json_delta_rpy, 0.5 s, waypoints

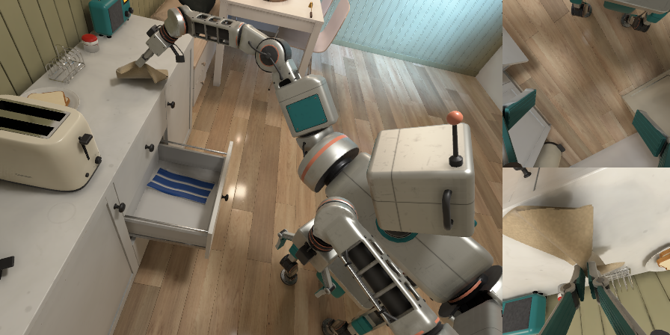R 487 -1015 929, 38 -52 -77, 81 59 0, 6. L 489 -80 835, 0 0 -100, 0 100 0, 144. Camera 878 -5 1572, -51 -43 -75, -77 61 17

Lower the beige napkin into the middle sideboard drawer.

{"right": {"position": {"x": -56.0, "y": 61.7, "z": 104.0}, "rotation": {"roll": 1.0, "pitch": 0.4, "yaw": 3.8}}, "left": {"position": {"x": -0.7, "y": 0.0, "z": 1.2}, "rotation": {"roll": -0.1, "pitch": 0.1, "yaw": 0.0}}}
